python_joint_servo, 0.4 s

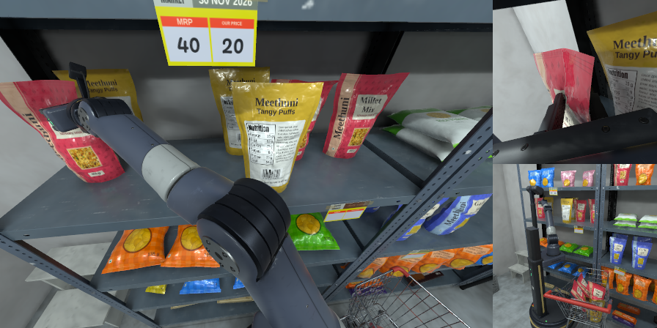R joints -68 42 32 15 23 -15, 325 727 1465, 27 96 -11, 96 -27 1, 34. Torso joints 577. Base. Head 13 38. Camera 25 176 1615, 77 18 -61, 23 -97 0
arm.servo_j([-1.189, 0.727, 0.555, 0.269, 0.408, -0.265])
arm.gripper.move(0.034)
torso.move(0.577)
base.move(0.000, 0.000, 0.000)
head.move(0.235, 0.657)

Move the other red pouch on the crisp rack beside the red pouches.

arm.servo_j([-1.196, 0.725, 0.557, 0.242, 0.407, -0.238])
arm.gripper.move(0.019)
head.move(0.232, 0.657)
